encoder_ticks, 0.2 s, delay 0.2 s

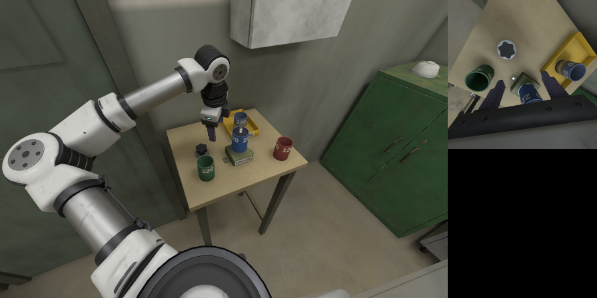R joints -45 100 71 114 82 96 49, 689 -113 132, 18 -6 -98, 84 -51 19, 76. Torso joints 527. Camera 248 -21 499, 67 -18 -72, -26 -97 0
1539,3184,2856,3346,2980,3145,2611,76,527

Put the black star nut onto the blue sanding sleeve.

1508,3189,2926,3281,2935,3156,2169,76,526
